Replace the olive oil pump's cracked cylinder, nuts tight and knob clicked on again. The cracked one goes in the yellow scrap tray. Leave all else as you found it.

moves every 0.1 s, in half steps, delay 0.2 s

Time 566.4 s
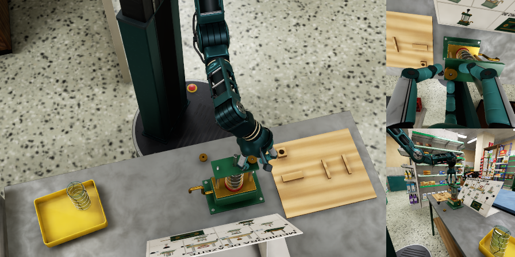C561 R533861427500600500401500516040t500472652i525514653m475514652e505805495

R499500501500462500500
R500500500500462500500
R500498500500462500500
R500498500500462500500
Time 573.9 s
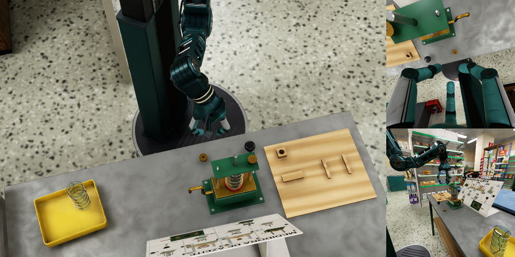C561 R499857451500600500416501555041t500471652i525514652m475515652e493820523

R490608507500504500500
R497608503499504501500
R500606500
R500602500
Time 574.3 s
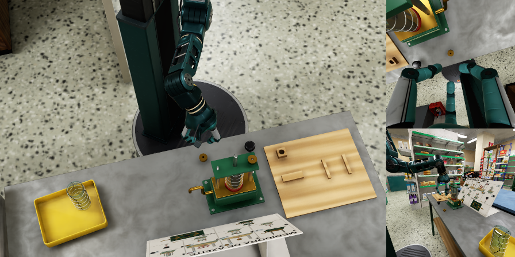C561 R496877453500600501419500558041t500471652i525514652m475515652e493821528

R500588500
R500574500
R501554499
R501536499
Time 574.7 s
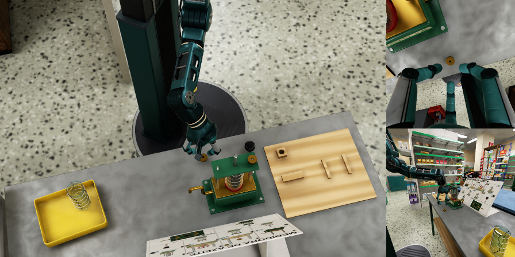C561 R496899453500600501419499559041t500471652i525514652m475515652e493821525

R500518500500502500500
hold
R500500500
hold
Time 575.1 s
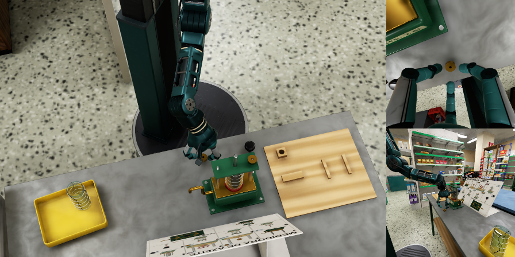C561 R496904453500600501420499560041t500471652i525514652m475515652e493820523

R501504501
R501520501
R501538501
R500540500
R500534500
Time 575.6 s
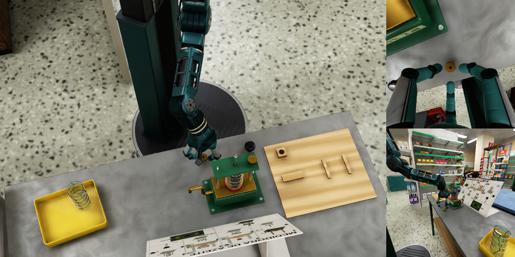C561 R496905453499600500420499560041t500471652i525514652m475515652e493820522

R500520500
hold
hold
Rt500502500i498499500m502499500
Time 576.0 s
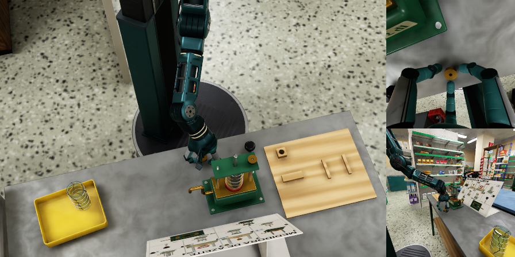C561 R496913453499600501420499560041t500471652i525514652m475515652e492818518

Rt500505500i496498500m504498500
hold
Rt500505500i496498500m504498500
Rt500505500i496498500m504498500
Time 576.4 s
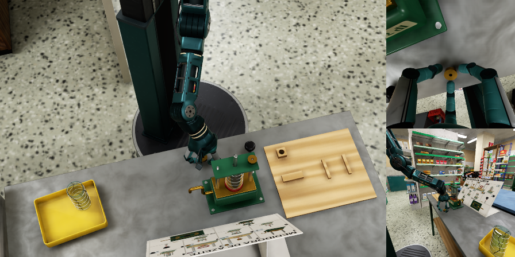C561 R496912453500600500420499560036t500474652i522513652m477513652e492818518

Rt500505500i496498500m504498500
Rt500505500i496498500m504498500
Rt500500501i499499500m504498500
Rt500499500i501500500m504498500
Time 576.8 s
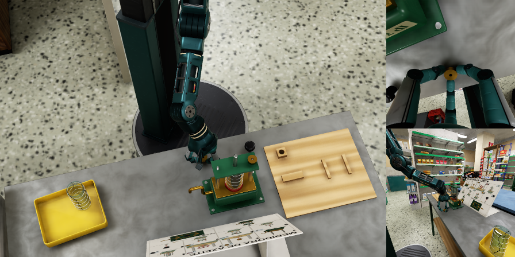C561 R496912453500600500420499560027t500479652i519511652m480511652e492818518

Rt500504498i496498498m503498498
Rt500509496i490494495m508495496
hold
Rt500510496i489493495m509495495
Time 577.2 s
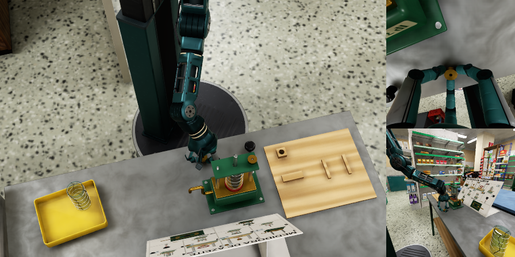C561 R496912453500600501420499560023t500481652i518510652m483510652e492818518

R500494500i489493495m510494495
R500472500i489493495
R500444500i489493495
R500416500i489493495
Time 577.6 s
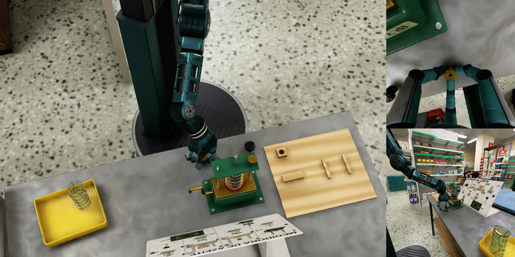C561 R496910453500600500420499560022t500481652i517510652m484509652e492819520

R500398500t500511495i488492494m511493495
R500390500500500500500t500513495i486491493m512493494
R500388500t500514494i485490492m514492493
R500388497500498500500i485490492
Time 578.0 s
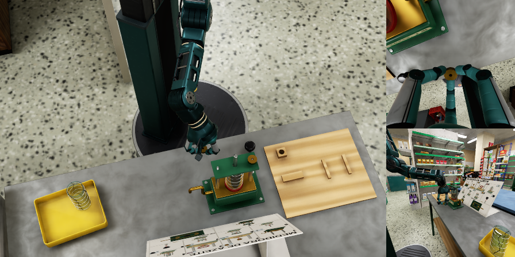C561 R496890453500600500420500560022t500481652i517510652m484509652e493821528

R503388491501496499500i485490491
R505390480503490500500i485490492
R507394469501484501500i485490492
R511412450501474501500i485490492
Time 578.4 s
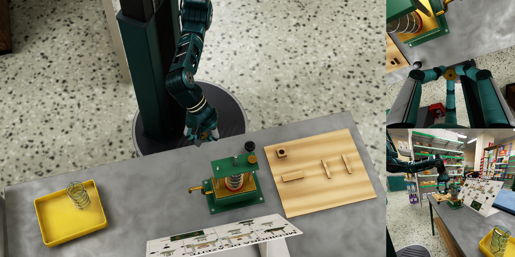C561 R497867452500600499418500557021t500481653i517510652m484509652e493821526

R516432436501466499500i485490492
R517460429501462499500t500512494i488491493m511493494
R517480429501462499500t500510495i490492495m508494495
R517492429500462500500i490492495m508494495
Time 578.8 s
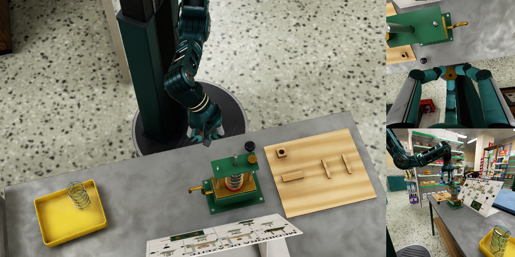C561 R499853442500600500409500541021t500481653i517510652m484509652e492817513

R520496428500462500500t500512495i489491494m510493495
R526504437500472500500t500513494i487490493m512492494
R531514446499484499500t500514494i485489492m513491493
R523522467497492500500i485489492m513491493
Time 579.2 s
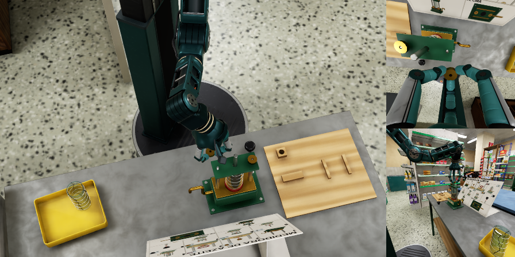C561 R504852425500600501401499513022t500481652i517510652m484509651e492804492

R512524484i486489492m513491493
R504516496t500514493i486489492m513491493
Rt500510495i491492495m508494496
Ri491492495m508494496
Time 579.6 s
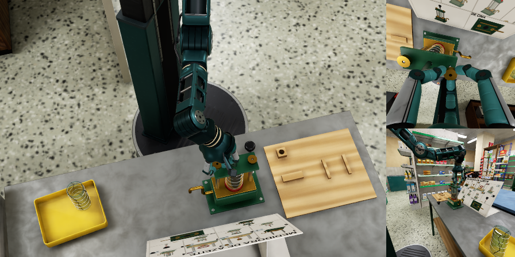C561 R508856420499600500400499509021t500481652i517510652m484509651e494800488

Ri491491495m508494496
Ri491491495m508494496
R501504501i491491495m508494496
R501510501i491491495m508494496
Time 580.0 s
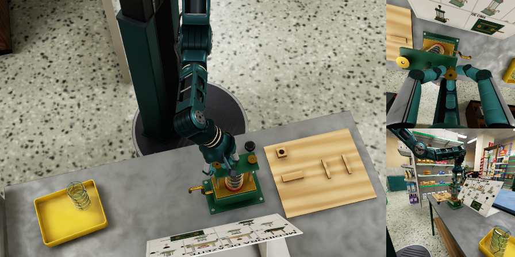C561 R507856420499600500400500509022t500481652i517510652m484509652e494800488

R501512501i491491495m508493496
R503510500i491491495m508493496
R501510499i491491495m508493496
R500510500i491491495m508493496
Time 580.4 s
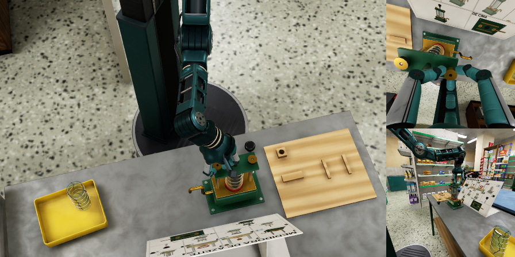C561 R508858420499600500400500509022t500481652i517510652m484509652e494800488

Ri491491495m508493496
Ri491491495m508493496
Ri491491495m508493496
Ri491491495m508493496
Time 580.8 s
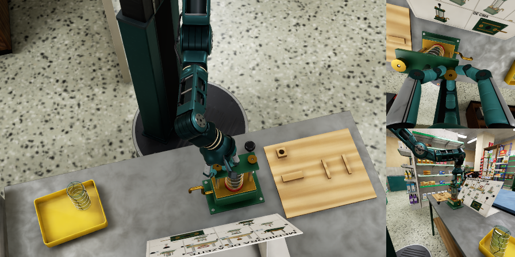C561 R508860420499600500400500509022t500481652i517510652m483510652e494800488

R500500500500514500500t500512495i490490494m509492495
R500500500500556500500i489489494m510492495
R500500500500594500500i489489494m510492495
R500500500500610500500i489489493m510491494
R500500500500614500500t500514494i487488492m512490493
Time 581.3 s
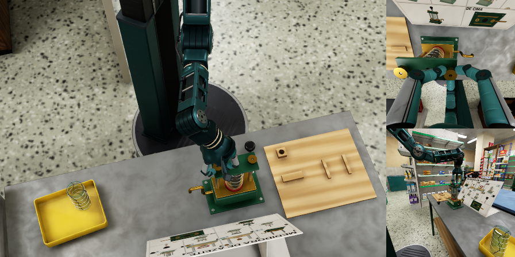C561 R508860420499600500406499535022t500481652i517510652m483510652e494803491

R500500500500614500500t500516493i486487491m514489492
R500500500497600500500t500510496i490491495m510493495
R500500500497558500500t500502499i498498499m502498499
R500502500500506500500t500499500i501500500m499500500
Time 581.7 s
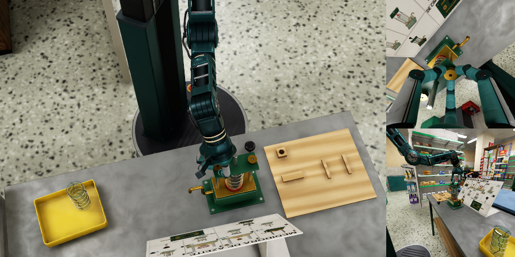C561 R508860420500600500468500595021t500481652i517510652m484509652e499811502

R500502500501448501500t500498500i501501500m499501500
R500502500501408501500t500498500i501501500m498501500
R500502500500390500500t500498500i502501500m498501500
R500500500501386499500
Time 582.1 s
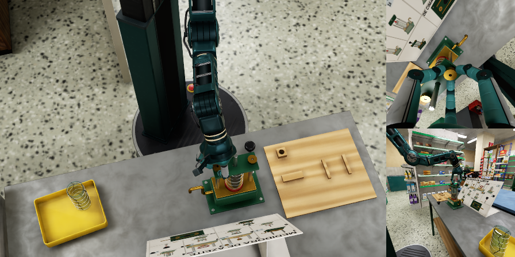C561 R508860420499600500444499583026t500478653i518511653m482510652e497810500

R500498500501384499500
R501498499500400497500t500504500i496498500m503498500
R501498499500442497500t500504499i496498499m503498499
Rt500502500i499500500m500500501
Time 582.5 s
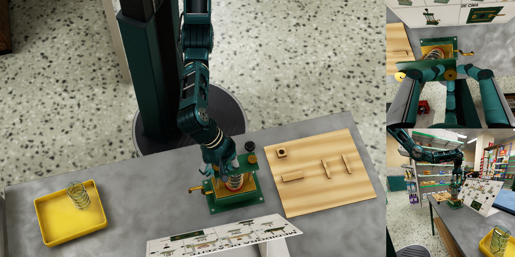C561 R508860420499600500403499526029t500477653i520511653m481511652e495804492

R500500500500498500500t500503499i497499499m502499499
R499500501500512500500t500508497i490494496m509495496
R499500501500554500500t500512495i485492493m515492493
R499500501501594501500
